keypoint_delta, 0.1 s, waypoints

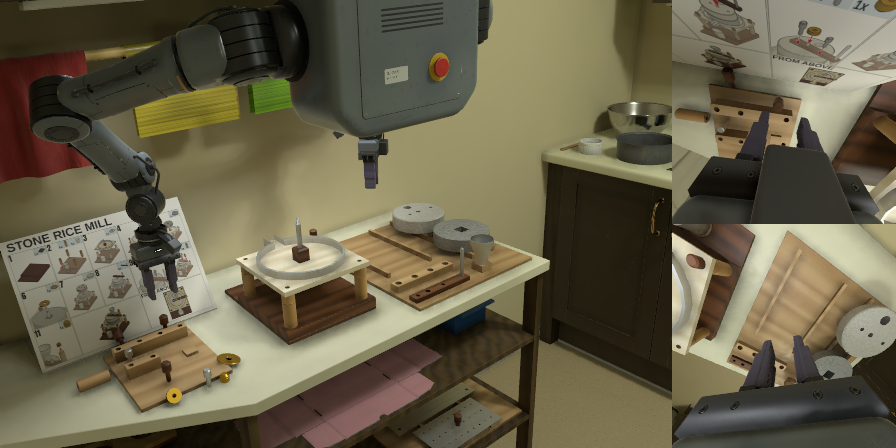R 62 534 1613, -1 100 0, 22 1 98, 28. L -442 656 1287, 1 100 -1, 81 0 59, 41. Base. Camera 776, -2 37 93, 100 6 0

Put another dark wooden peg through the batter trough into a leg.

R500500501501500500501500500 L490524494500500500500500500 B500500500
